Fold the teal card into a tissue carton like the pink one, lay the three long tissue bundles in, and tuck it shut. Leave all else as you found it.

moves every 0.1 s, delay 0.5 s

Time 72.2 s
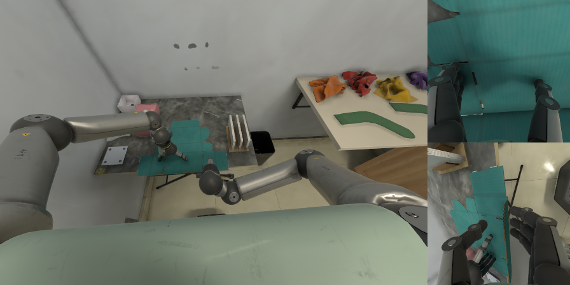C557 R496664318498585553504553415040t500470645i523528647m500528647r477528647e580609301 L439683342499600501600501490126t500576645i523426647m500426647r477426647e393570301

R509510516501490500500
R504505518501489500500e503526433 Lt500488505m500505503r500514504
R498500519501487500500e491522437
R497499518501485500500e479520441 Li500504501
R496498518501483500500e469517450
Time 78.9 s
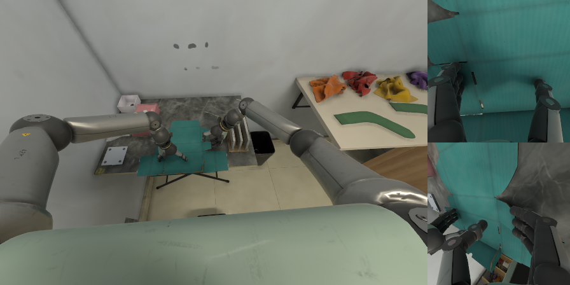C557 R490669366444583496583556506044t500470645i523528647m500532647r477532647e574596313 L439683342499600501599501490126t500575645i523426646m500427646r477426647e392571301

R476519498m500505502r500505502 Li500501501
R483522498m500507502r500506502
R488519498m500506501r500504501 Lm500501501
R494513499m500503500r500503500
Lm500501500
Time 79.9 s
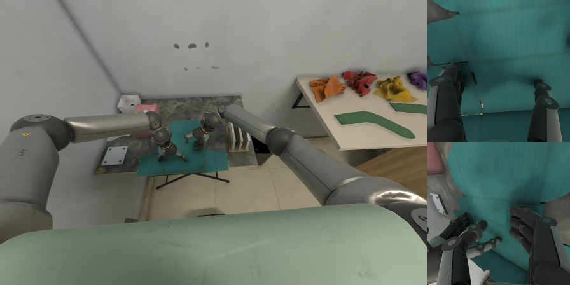C557 R467675364443582496582557506040t500470645i523528647m500528647r477528647e556597314 L439683342499600501599501490126t500575645i523426647m500427647r477426647e393570301

R520462501 Lr500510503
R524463499500501500500 Lt500495502m500500501
R525469498500503500500
R525484491499508500500 Li500502500
R527497484499514500500
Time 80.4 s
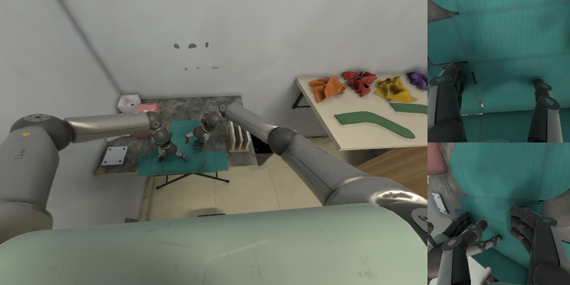C557 R469670364443582496582557506040t500470645i523528647m500528646r477528646e561596315 L439683342499600501599501490126t500575645i523426647m500427646r477426647e393570301

R531509476499520500500
R537515470500527500500
R535516465500529500500
R528514463500528501500e536522451
R517513463500527501500 Lm500500499
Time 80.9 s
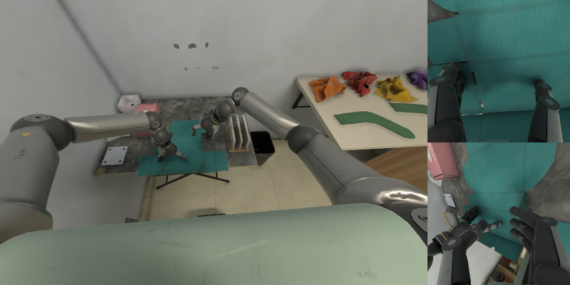C557 R484655361443582503582557496040t500470645i523528647m500528646r477528646e579598310 L439683342499600501599501490126t500575645i523426646m500426647r477426647e393570301

R509514459500528500500 Li500501501
R503512458500528500500
R502511457500528500500
R502509463500524500500
R502507472500518499500
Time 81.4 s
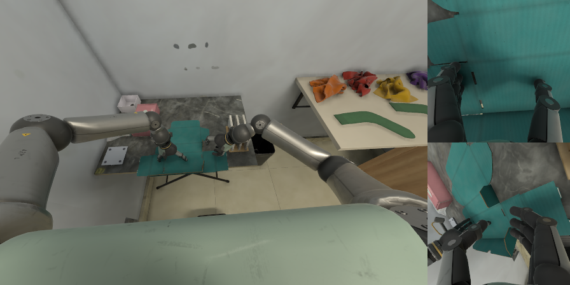C557 R499662346450582528572557460040t500470645i523528647m500528646r477528646e601610286 L439683342499600501599501490126t500575645i523426646m500426647r477426647e392571301

R502505484500511499500 Lm500501501r500510503
R501502494
hold
hold
Li500502501
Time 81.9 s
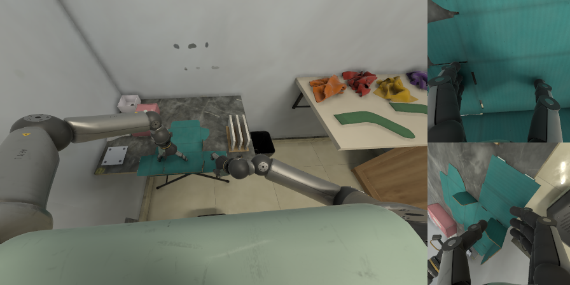C557 R503669324470582549543557430040t500470645i523528647m500528646r477528646e605616270 L439683342499600501599501490126t500575645i523426647m500426646r477426647e393571302

hold
R499503500
R499512500 Lt500496503
R499523500
R500530500 Lr500510504
R500531502
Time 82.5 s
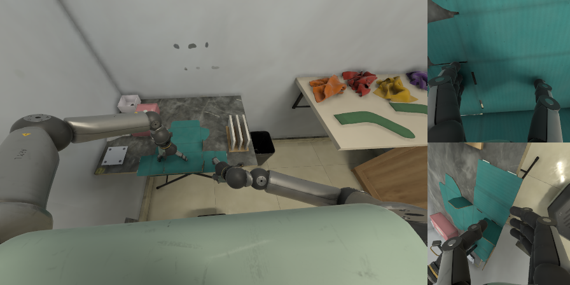C557 R503669323472582550540557429040t500470645i523528647m500528646r477528646e606615271 L439683342499600501599501490126t500575645i523426647m500426647r477426646e393571302

R499522508 Lt500496501i500501500
R498511513 Lr500509503
R499502516 Lt500496500
R499495514499498499500 Li500501500r500509503
R499488508497494498500 Lm500500501
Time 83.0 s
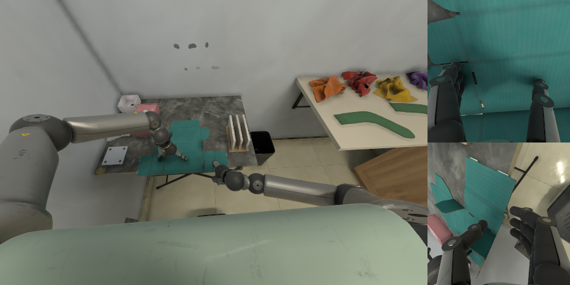C557 R503681323472582550541557429040t500470645i523528647m500528646r477528646e605615274 L439683342500600501599501490126t500575646i523427647m500427647r477427647e393570301

R499482501496490498500 Lm500500501
R498478498498486499500 Lm500501500
R498477496499484499500 Li500501501m500501500
R496476496500482499500
R494475495500480500500e500492513 Lr500509503
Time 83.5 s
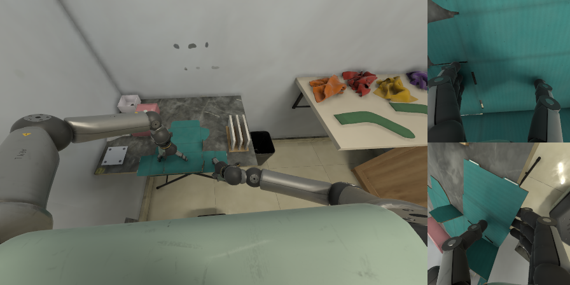C557 R502681330470584546546555430040t500470645i523528647m500528647r477528646e602615275 L439683342499600501599501490126t500576644i523426646m500426647r477426647e393571302

R492475496499479500500m500497499 Lm500501500
R491476496499479500500m500496499
R489477496500478500500 Lt500495503
R488478496500478500500m500496499
R486480498500479500500i500498499m500497500
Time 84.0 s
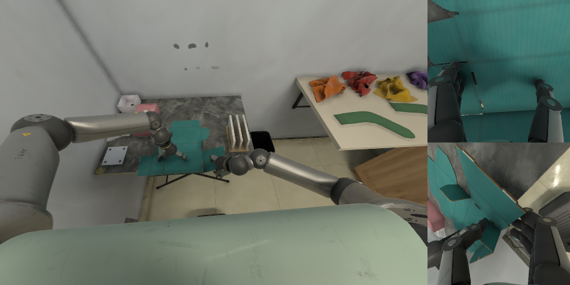C557 R500668327458585533566553448043t500470645i523528647m500531647r477528646e604612279 L439683342499600501599501490126t500576644i523426647m500426647r477426647e393571302

R484483500500481500500i500497499
R483485501500482500500
R482485503500482500500i500496499m500499500
R476486506500481500500i500495499e477484531
R470488510501483500500e474475537
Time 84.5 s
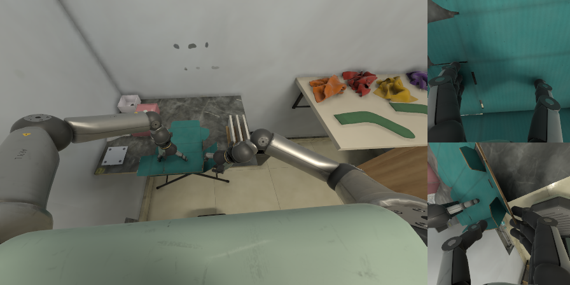C557 R495658325449585517581553474039t500470645i523530647m500527646r477528646e601607290 L439683342499600501599501490126t500576645i523426647m500426646r477426647e393571301

R466493514501488500500i500494499e471477534 Lr500508503
R466500514501494500500i500495499
R468507512 Li500502500
R471512509 Lr500507503
R476516506 Lm500501501r500507503
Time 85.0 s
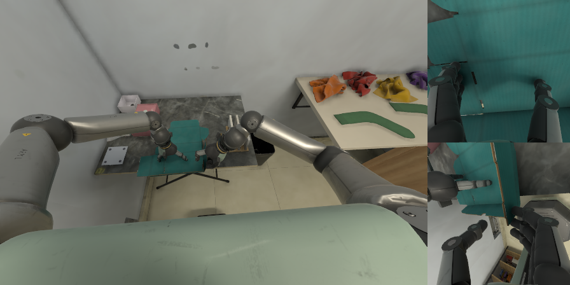C557 R482651327447585497585553503040t500470645i523529646m500528647r477528646e590600305 L439683342499600501600501491126t500576645i523426647m500426646r477427647e393571301

R484514505 Li500502501r500507503
R494502505i500501501m500494499
R503489505502500500500i500502501 Lm500502501
R511480505502500499500i500503501m500493498 Lt500496501r500507503
R516476505501500498500i500503501m500492498 Lm500503501
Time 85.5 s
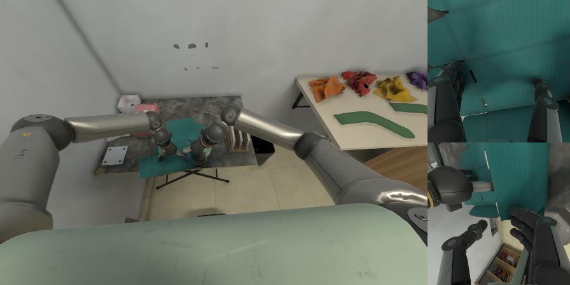C557 R469657330448585495585552506043t500470645i523525646m500531647r477528646e576599311 L439683342499600501600501491126t500575645i523426646m500425646r477427647e393571302

R520476505501500496500e513475512 Lr500507502
R521478504501500494500m500494499e513465517
R519481503501500493500e508464517 Lr500506502
R515487502501500493500m500501500e502470513 Lt500496502
R508493501501500495500m500504501e499482508 Lm500503501
